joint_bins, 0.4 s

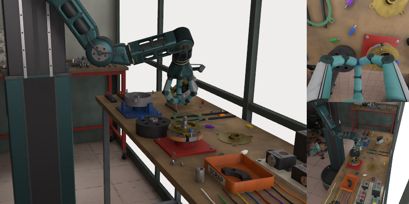R joints -70 27 79 40 -99 104, 170 449 125, 0 0 -100, 90 -43 0, 9, tips 0 -12 136, 11 6 135, -12 7 136. Torso joints 811. Base. Camera 1342 -159 480, -89 38 -26, 39 92 2

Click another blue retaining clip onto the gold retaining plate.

144 129 121 107 177 185 19 128 128 128 128 128 128 128 128 128 128 128 128 128
